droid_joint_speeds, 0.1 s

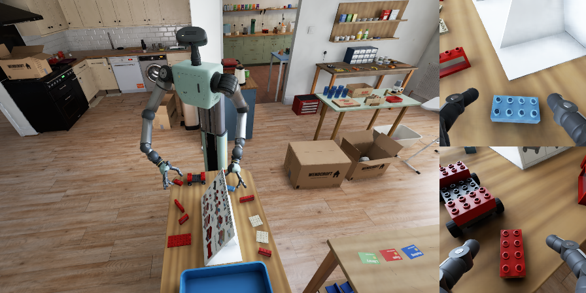R joints 26 28 -58 73 -45 7 97, 445 16 845, 3 82 -57, 100 0 5, 79, tips 0 -49 145, 23 102 129, 0 48 147, -23 102 129. L joints -46 0 17 106 -6 -4 98, 318 381 847, 81 17 -56, 18 -98 -4, 82, tips 0 51 145, 23 -100 132, 0 -49 147, -23 -98 133. Torso joints 921. Base. Camera 1146 782 1883, -69 -40 -61, -48 88 -3

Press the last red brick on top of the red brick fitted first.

[0.00, 0.00, 0.00, 0.00, 0.00, 0.00, 0.00, 0.38, 0.000, 0.000, 0.000, 0.000, 0.000, 0.000, 0.000, 0.000, 0.000, 0.000, 0.000, 0.000, 0.00, 0.00, 0.00, 0.00, 0.00, 0.00, 0.00, 0.35, 0.000, 0.000, 0.000, 0.000, 0.000, 0.000, 0.000, 0.000, 0.000, 0.000, 0.000, 0.000, 0.000, 0.000, 0.000, 0.00]
